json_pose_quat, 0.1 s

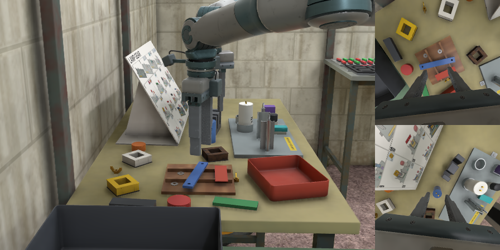R 626 -78 110, -1 0 -100, -97 -25 1, 50. L 652 229 99, 0 -1 -100, -32 -95 1, 66. Base. Camera 645 1239 454, 4 -96 -29, -100 -4 0
{"right": {"position": [0.626, -0.078, 0.110], "rotation": [0.002, 0.792, -0.610, -0.002], "gripper": 0.050}, "left": {"position": [0.652, 0.229, 0.099], "rotation": [0.003, 0.987, -0.160, -0.001], "gripper": 0.066}, "base": [0.000, 0.000, 0.000]}

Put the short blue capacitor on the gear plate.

{"right": {"position": [0.627, -0.078, 0.102], "rotation": [-0.001, 0.792, -0.610, -0.001]}, "left": {"position": [0.676, 0.295, 0.087], "rotation": [-0.001, 0.996, -0.091, 0.000]}}
